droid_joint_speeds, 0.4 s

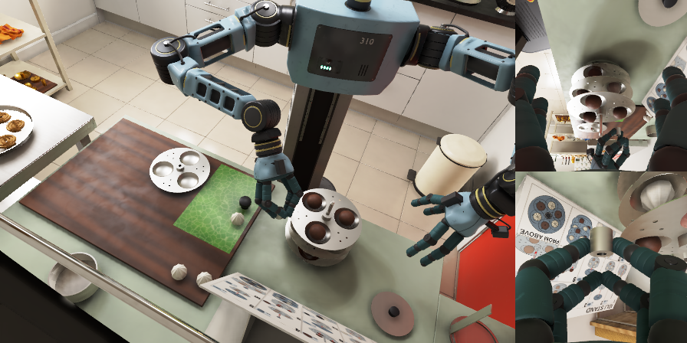R joints 70 57 -75 118 -125 55 126, 550 -126 158, 61 36 -71, -50 86 0, 16, tips 18 -15 131, 19 16 131, -19 6 127, -19 -5 127. L joints 109 34 -115 66 -48 79 9, 566 171 190, -10 -37 -93, 97 -26 0, 112, tips 19 66 131, 19 -66 131, -19 -66 131, -19 66 131. Torso joints 664. Base. Camera 973 -187 776, -65 -1 -76, -12 99 9

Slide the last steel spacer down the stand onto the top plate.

[0.29, -0.54, 0.05, 0.00, -0.01, 0.51, 0.37, 0.99, 0.000, -0.003, 0.002, 0.000, 0.006, 0.003, 0.000, 0.006, 0.004, 0.000, -0.005, 0.003, 0.00, 0.00, 0.00, 0.00, 0.00, 0.00, 0.00, 0.00, 0.000, 0.000, 0.000, 0.000, 0.000, 0.000, 0.000, 0.000, 0.000, 0.000, 0.000, 0.000, -0.002, 0.000, 0.000, 0.000]
